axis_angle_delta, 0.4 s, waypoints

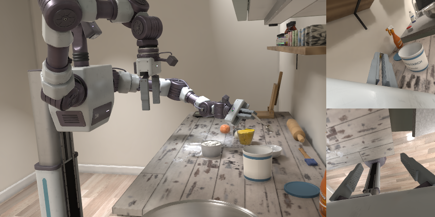R 423 -257 313, 0 0 -100, 0 -100 0, 104. L 741 80 200, 62 -78 6, -47 -44 -77, 8. Camera 704 -1182 470, -25 95 -18, 97 25 -5

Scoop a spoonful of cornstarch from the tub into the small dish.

right position: 0.0 0.0 0.0; rotation: 0.59 -0.78 -0.19 0.1
left position: 1.7 -6.8 5.0; rotation: -0.25 0.90 0.35 22.9; gripper: 0.0
